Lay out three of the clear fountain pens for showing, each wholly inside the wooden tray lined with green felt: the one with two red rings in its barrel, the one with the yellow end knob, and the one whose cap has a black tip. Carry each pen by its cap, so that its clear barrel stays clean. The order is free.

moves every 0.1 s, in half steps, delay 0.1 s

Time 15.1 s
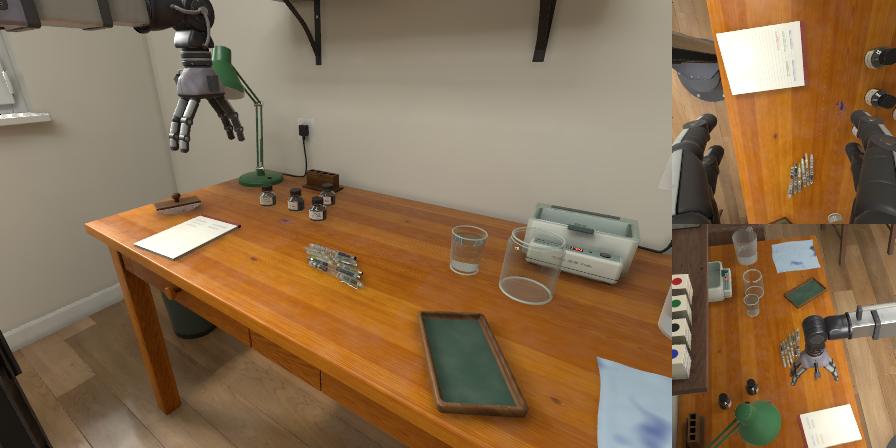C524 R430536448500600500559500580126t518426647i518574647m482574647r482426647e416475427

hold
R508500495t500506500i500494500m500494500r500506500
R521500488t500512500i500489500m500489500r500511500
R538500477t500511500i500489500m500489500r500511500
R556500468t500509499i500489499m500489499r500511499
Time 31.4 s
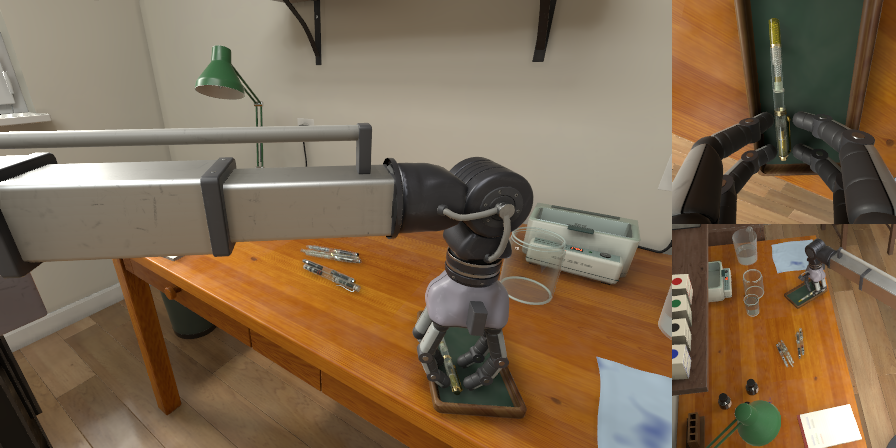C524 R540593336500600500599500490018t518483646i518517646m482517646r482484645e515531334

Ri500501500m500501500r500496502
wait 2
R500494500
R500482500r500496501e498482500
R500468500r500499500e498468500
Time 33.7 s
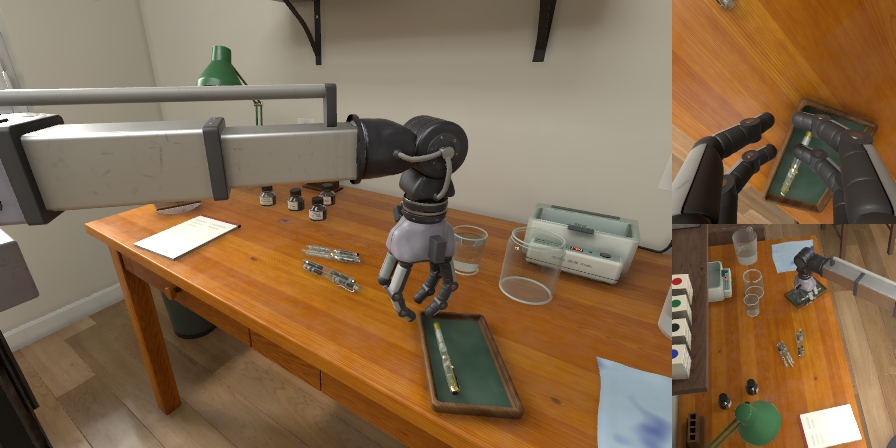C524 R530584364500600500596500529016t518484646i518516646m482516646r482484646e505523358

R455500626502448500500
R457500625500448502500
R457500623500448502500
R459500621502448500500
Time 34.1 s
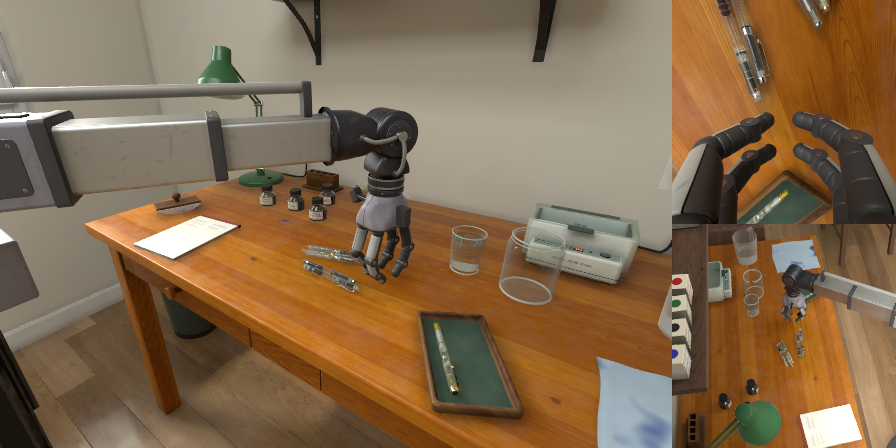C524 R520584390500600499578500563017t518483646i518516646m482517647r482484647e497523381

R457500621502450500500
R462500609500456500500
R467500593500462500500
R475500568502470500500
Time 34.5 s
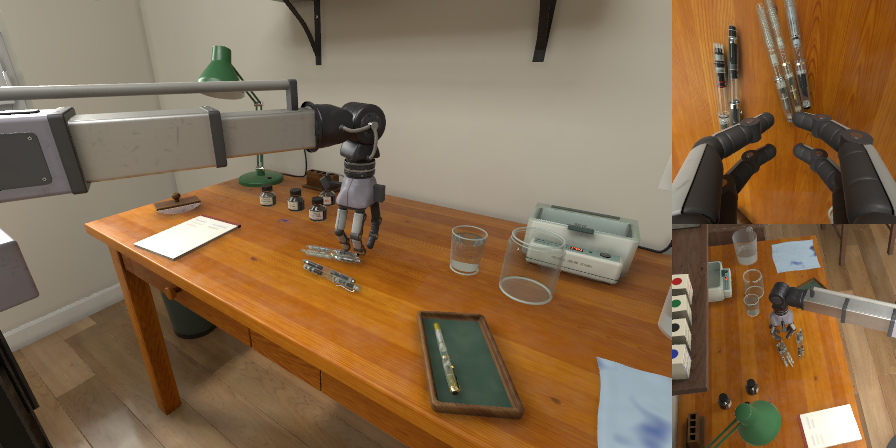C524 R512584415500600499551500586017t518483646i518516646m482517647r482484647e489523403

R483500547502480502500
R492500525500490502500
R497500510
hold
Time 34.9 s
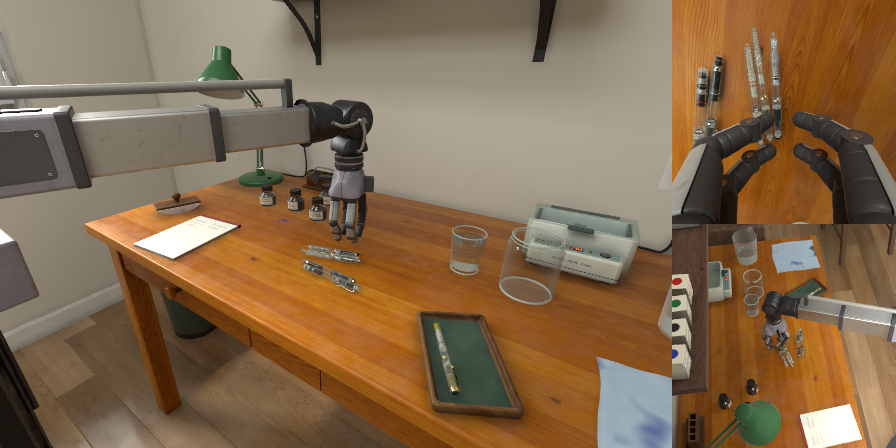C524 R508584425500600500537500593017t518483646i518516646m482517647r482484647e487523412

hold
R500500500
hold
R500508500e500508498
R500524500e500524498
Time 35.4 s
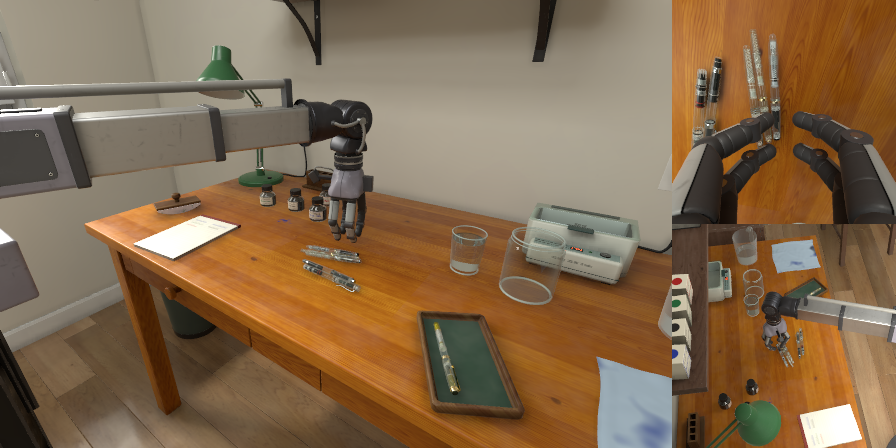C524 R508584426500600500536500593017t518483646i518516646m482517647r482484647e486523412

R500540500e500538498
R500546500e500544498
R500542500e500542498
R500528500e500528498
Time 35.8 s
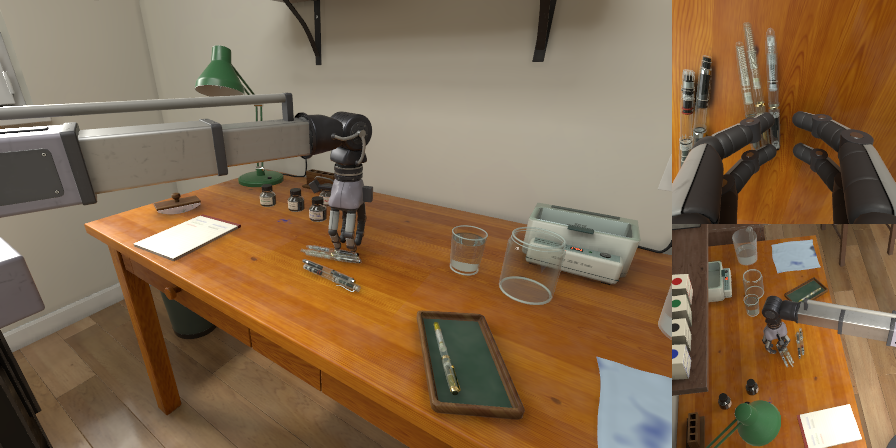C524 R508591426500600500536500593017t518483646i518516646m482517647r482484647e486530412

R502512504
hold
Rt500501500i500498500m500498500r500502500
Rt500505499i500493498m500493498r500507498
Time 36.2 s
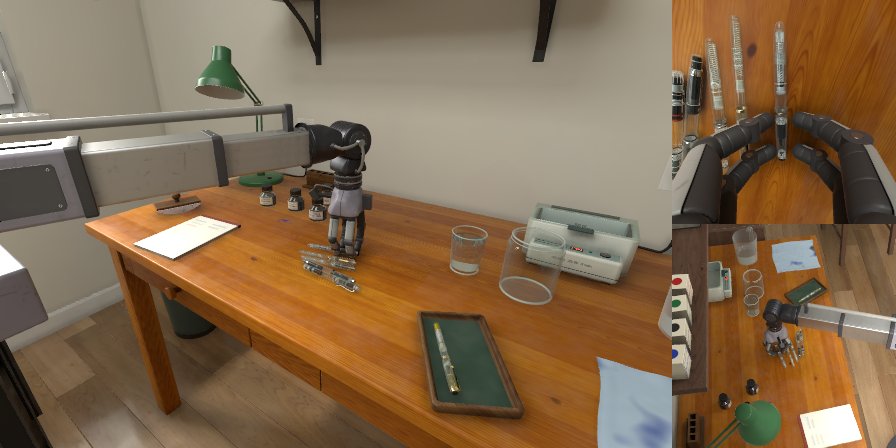C524 R507594425500600500536501593017t518483646i518516646m482516646r482484646e487533412

hold
Rr500506498
Rr500503499
R502500504502500498500t500503500i500499500m500498500r500502500
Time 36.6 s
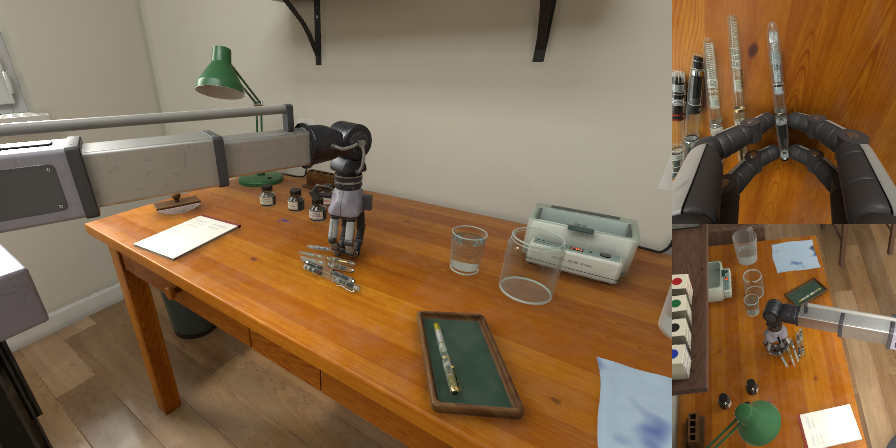C524 R507595425499600499536501593010t518484646i518511645m482512645r482488645e487533412

Rt500502500i500501500m500499500r500501500
Rt500504499i500498500m500497499r500503499
Ri500497499r500504498
Rt500504499i500496499m500495498r500505498
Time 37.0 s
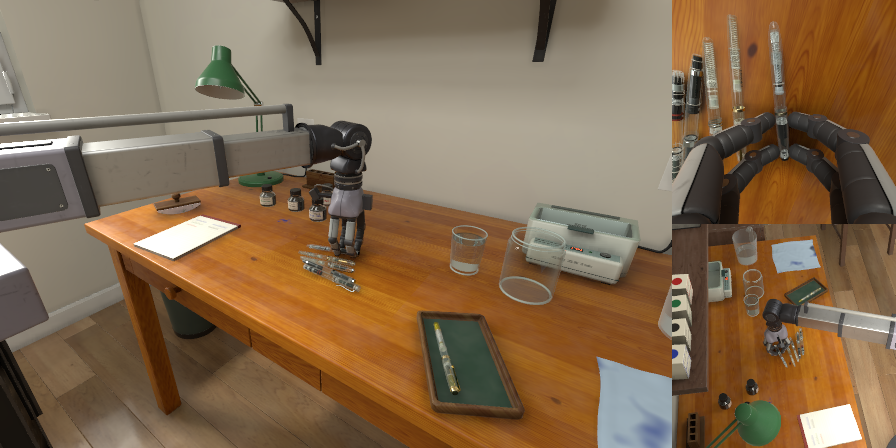C524 R507595425500600500536501593011t518485646i518511645m482512645r482488645e487533412

hold
Ri500496498
hold
hold
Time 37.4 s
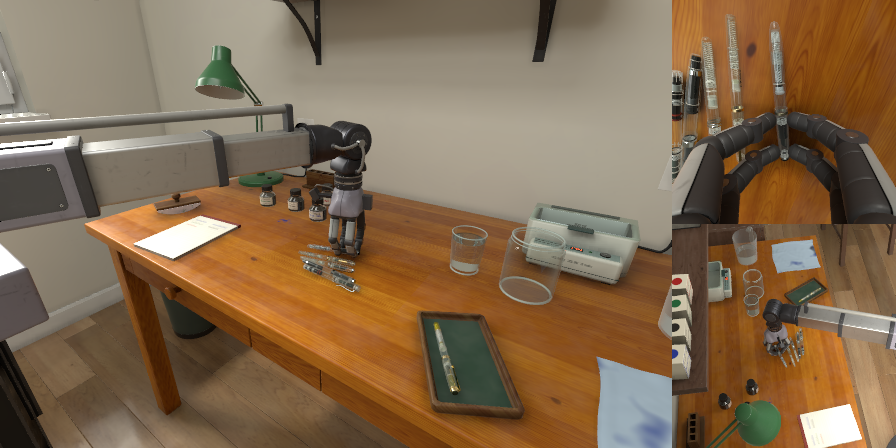C524 R507595425500600500536500593009t518486646i518511645m482512645r482488645e486533412

hold
hold
hold
R502498502
R502484502e500484500
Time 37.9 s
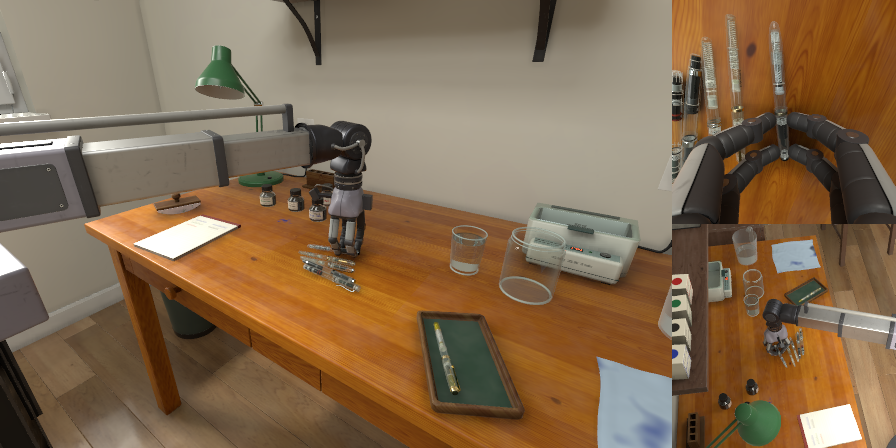C524 R507595426500600500536500593009t518486646i518511645m482511645r482488645e486533412

R500468500i500496499e500468500
R498456500e498456498
R500458500e500458500
R500468500e500468500
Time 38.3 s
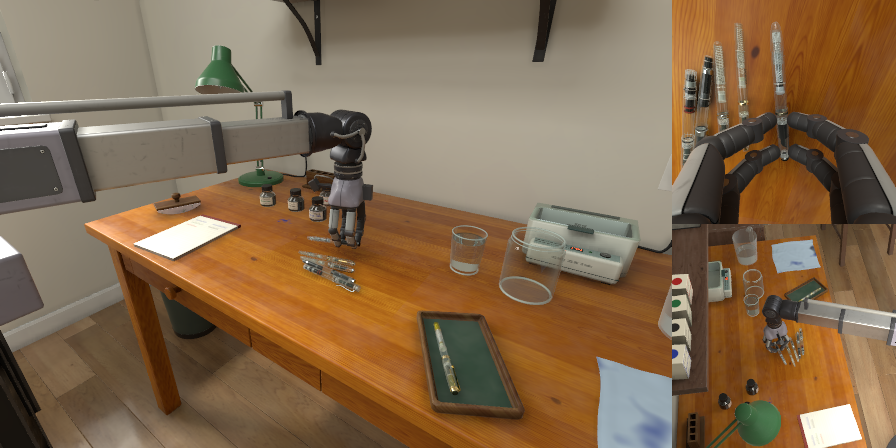C524 R508588426500600500536500593009t518486646i518511645m482511645r482488645e486528412

hold
hold
hold
Rr500504499
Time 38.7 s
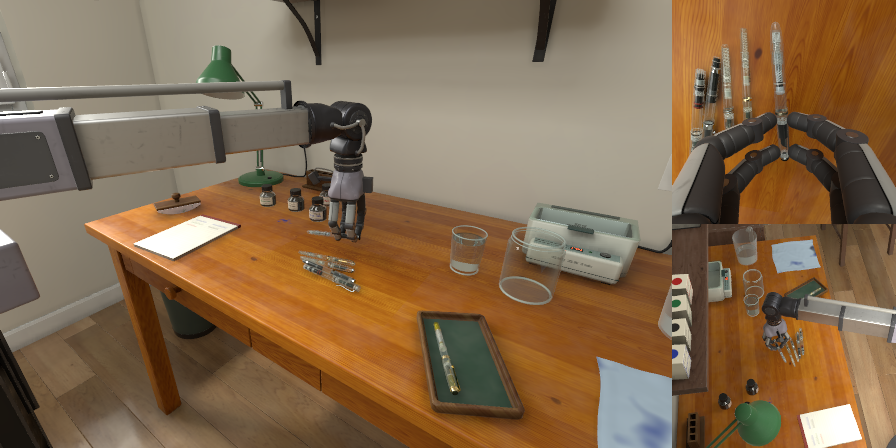C524 R508585426500600500536500593009t518486646i518511645m482511645r482488645e486524412

hold
R502500496500502500500
R507500483500506500500
R514500469500512500500
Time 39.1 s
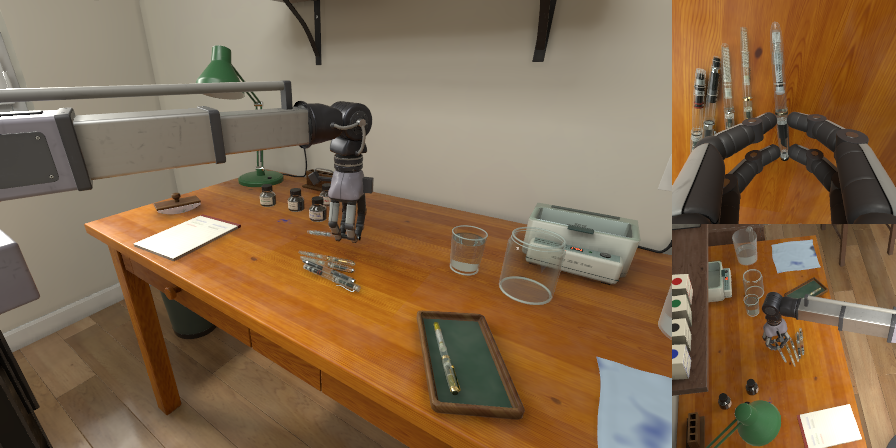C524 R508585425500600500537500593009t518486646i518511645m482511645r482488645e486524412

R520500450500520500500
R529500432500530500500
R538500409500538500500
R543500395500544500500
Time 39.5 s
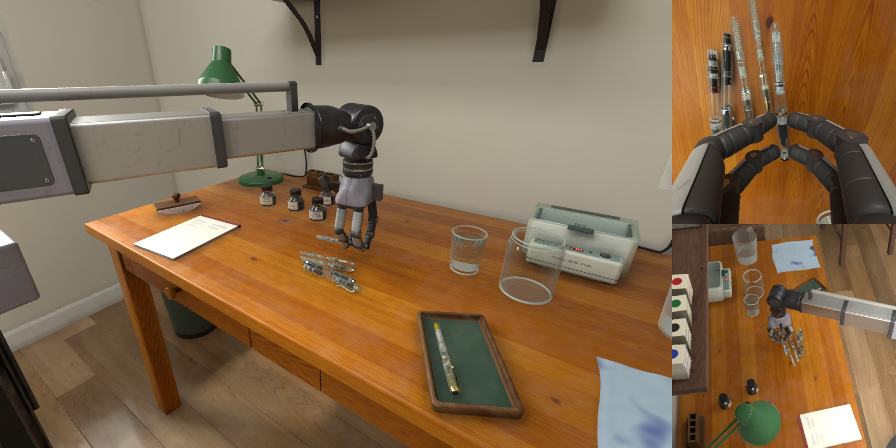C524 R513585413500600500553500585009t518486646i518511645m482511645r482488645e490524403

R542500393500544500500
R544500393500544500500
R544500391498546500500
R544500391498546500500
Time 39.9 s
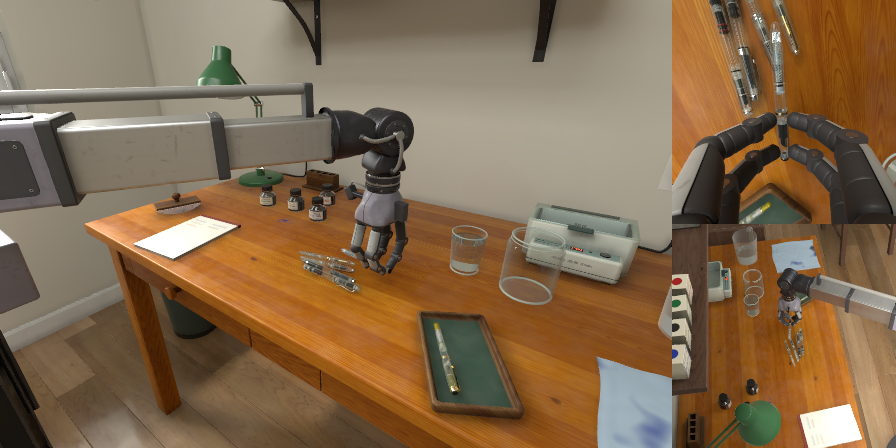C524 R522585390500600501577500564009t518486646i518511645m482511645r482488645e498524384

R544500393500546500500i500495498
R546500390500546500500
R546500390498546498500
R546500390498546498500
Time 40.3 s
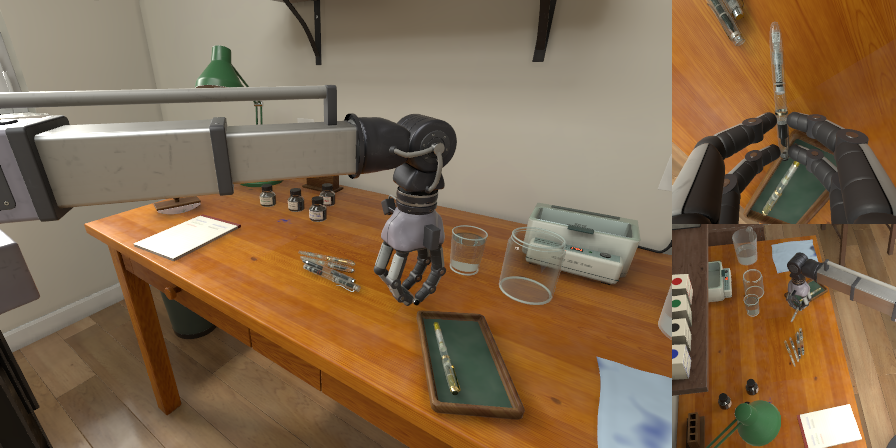C524 R532585368500600501594500535009t518486646i518511645m482511645r482488645e506524364

R544500393500546500500
R542500393500544500500
R536500409498538500500
R529500430498530500500
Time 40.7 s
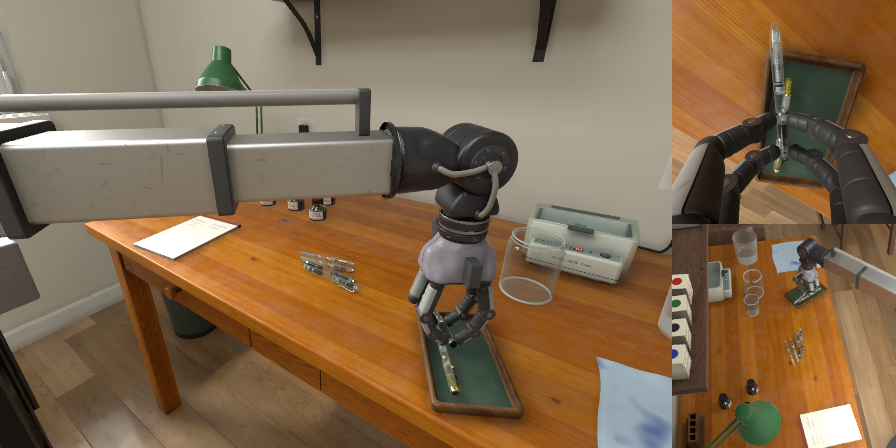C524 R541585345500600500600500503009t518486646i518511645m482511645r482488645e515524344

R522500450500522500500
R516500465500514500500
R507500483
hold
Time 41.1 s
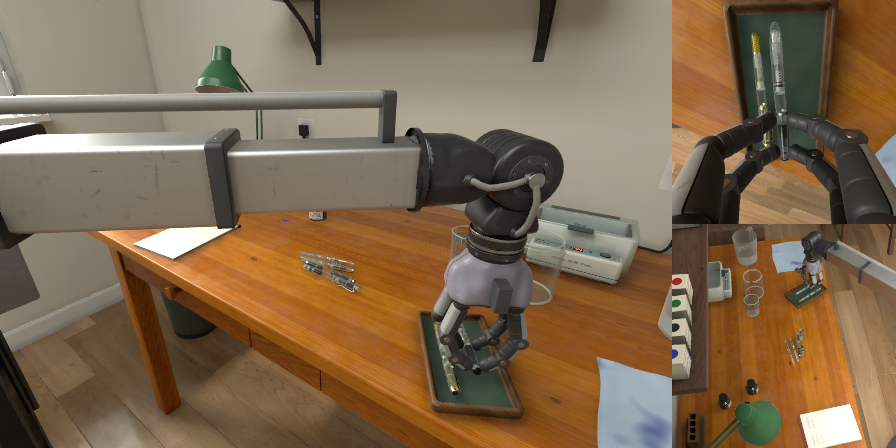C524 R545585335500600500599500488009t518486646i518511645m482511645r482488645e520524334

hold
hold
R500502500
R500514500e498514500
R500528500e498528500
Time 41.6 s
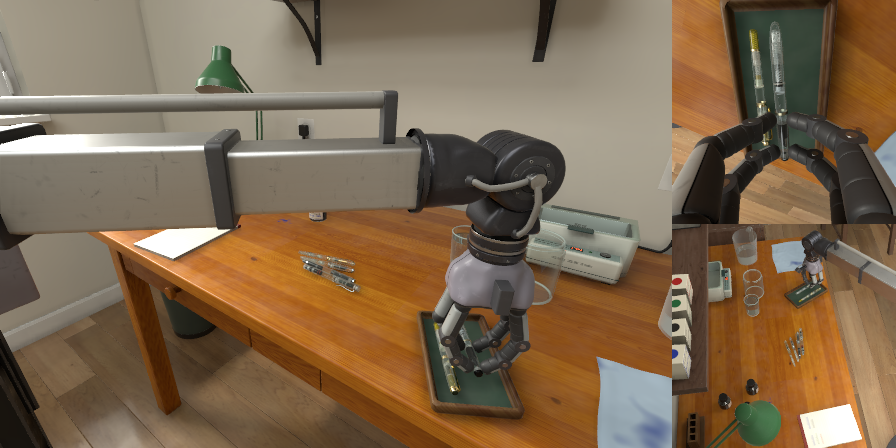C524 R545585335500600500599500489009t518486646i518511645m482511645r482488645e520524334

R500538500e498538500
R500534500e498536500
R500520500e498522500
R500506500
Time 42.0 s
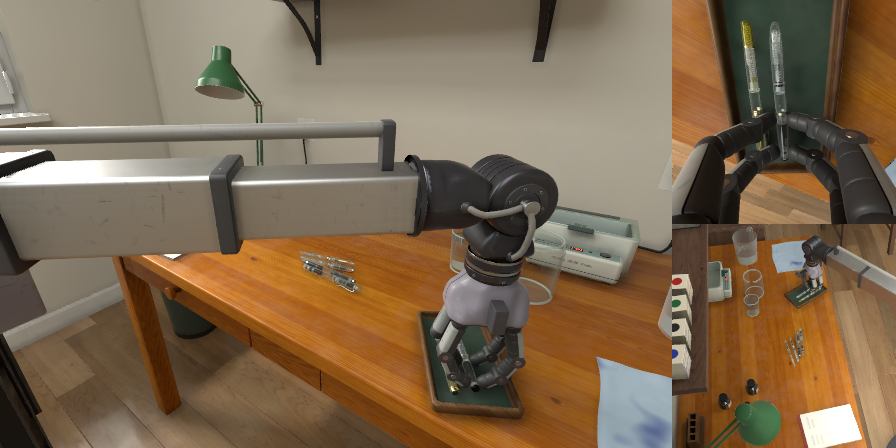C524 R545592335500600500599500489009t518486646i518511645m482511645r482488645e520530334

hold
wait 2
Rt500502499i500497499m500497499r500503499
Rt500501500i500499500m500499500r500501500
Rt500499500i500501500m500501500r500499500
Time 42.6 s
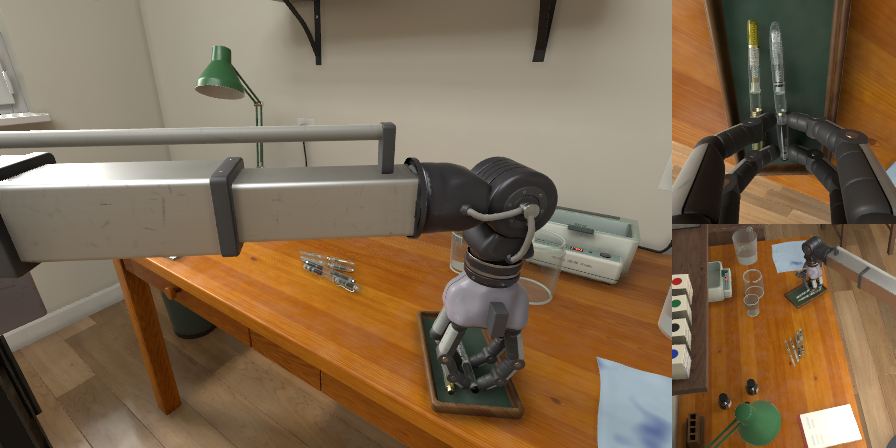C524 R545592335500600500599500489009t518486646i518511645m482511645r482488645e520531334

R502500500t500498500i500502500m500502500r500498500
hold
R502500500
Ri500502500m500501500r500498500
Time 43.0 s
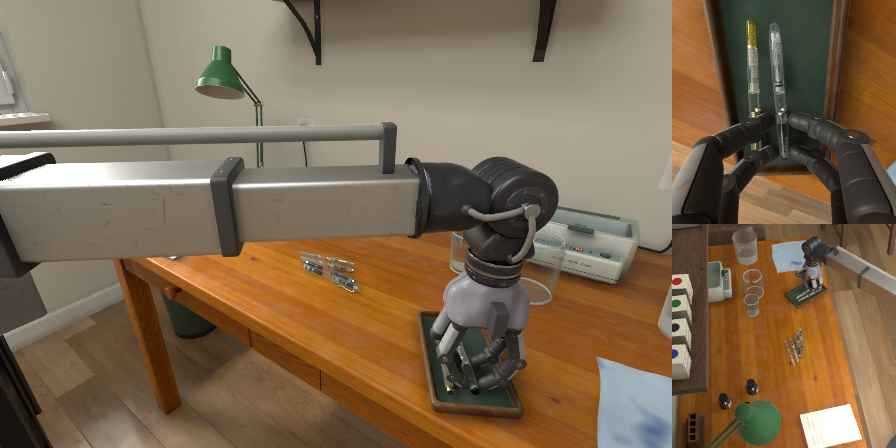C524 R545592335500600500599500489012t518484646i518512645m482513645r482487645e520531334

Rm500502500
Ri500503501m500503501r500498501
R500498500t500499501i500503501r500498501
R500486500m500502501e498486500
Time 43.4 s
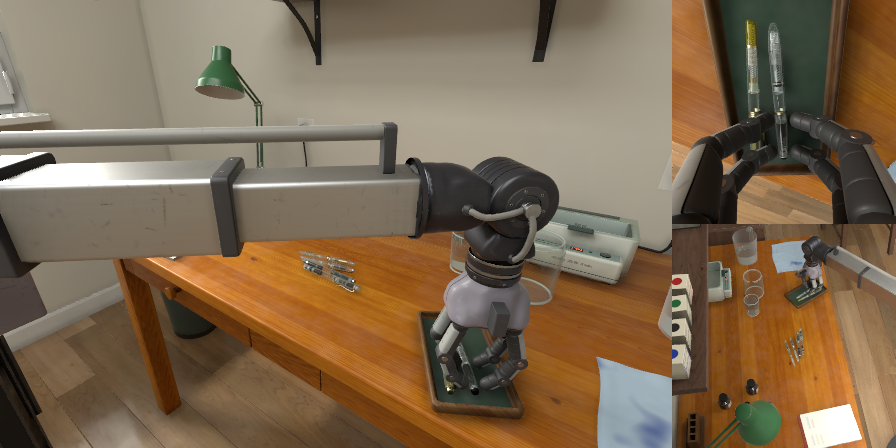C524 R545592335500600500599500489014t518484646i518514645m482515645r482485645e521531334

R500470500e498470500
R500460500e498460500
R500462500e498462500
R500476500e498476500
